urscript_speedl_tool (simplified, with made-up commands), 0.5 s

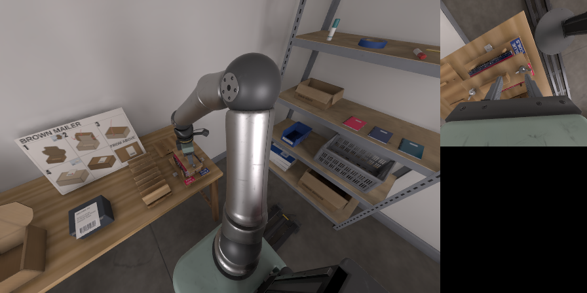R -146 554 456, 0 100 -1, 28 -1 -96, 47. Base. Camera 1490, 0 72 69, 100 0 0

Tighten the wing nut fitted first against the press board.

speedl(in_tool([-0.048, -0.139, -0.014, 0.01, 0.00, -1.21]), a=5)
rq_move(145)
set_base([0.000, 0.000, 0.000])
